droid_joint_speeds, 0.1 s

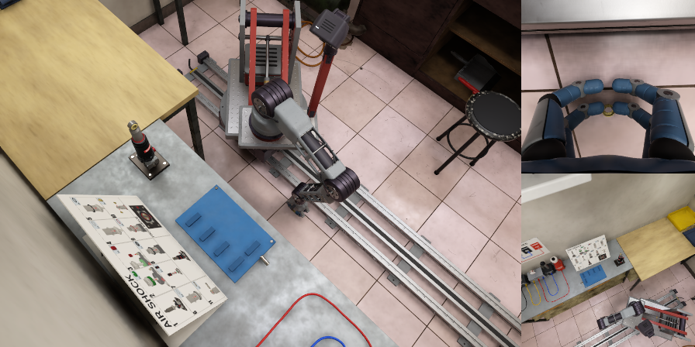R joints -41 98 110 -7 -29 1, 478 189 3, -3 5 -100, 70 71 1, 10, tips 18 -13 131, 18 13 131, -18 13 131, -18 -14 131. Torso joints 23. Base. Camera 1178 -112 1907, -43 5 -90, 0 100 6

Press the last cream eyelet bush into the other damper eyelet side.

[-0.03, 0.02, -0.04, 0.00, 0.01, 0.04, 0.92, 0.000, 0.000, 0.000, 0.000, 0.000, 0.000, 0.000, 0.000, 0.000, 0.000, 0.000, 0.000, 0.000, 0.000, 0.000, 0.00]
